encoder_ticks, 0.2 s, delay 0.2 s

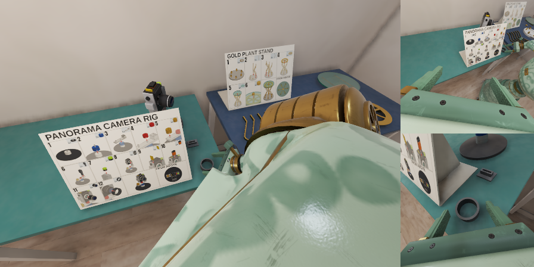R joints -40 -8 34 124 77 -57 133, 243 -345 35, 77 13 -62, 17 -99 0, 84. L joints 69 67 -41 93 -91 98 -79, 490 311 411, 23 -72 -65, -96 -29 -2, 110. Torso joints 389. Base. Head -54 50. Camera 93 -62 621, 37 -52 -77, -81 -58 0
1597,1957,2430,3463,2925,1398,3565,84,2834,2815,1578,3106,1008,3165,1153,110,389,0,0,2048,1430,2623

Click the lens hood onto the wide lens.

1629,1958,2417,3421,2907,1412,3547,84,2834,2815,1578,3106,1008,3165,1153,110,389,0,0,2048,1430,2622
